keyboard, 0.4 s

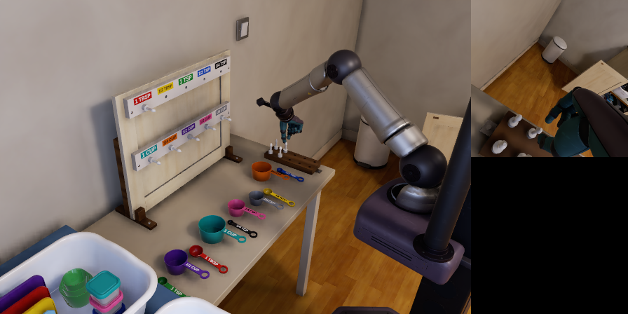R 221 816 1475, -1 100 0, 58 0 82, 9, tips 16 30 124, 15 64 125, 6 43 74, -10 40 66, -22 40 59. Base. Camera 904, 1 52 85, 100 -1 0

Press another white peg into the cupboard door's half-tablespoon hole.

> a1 f26 s1 x1
